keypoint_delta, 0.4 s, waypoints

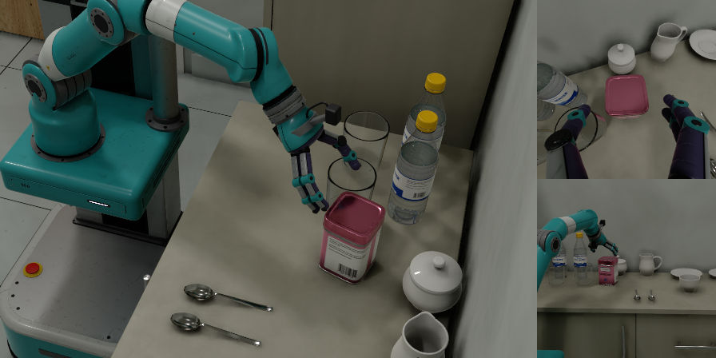R 137 831 836, 58 71 -39, -56 0 -83, 91, tips 0 -53 122, 10 52 123, -10 52 123. Camera 990, 3 70 71, 100 -4 0

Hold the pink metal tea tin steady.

R510520494497501496503501504t500504500i500499500m500499500
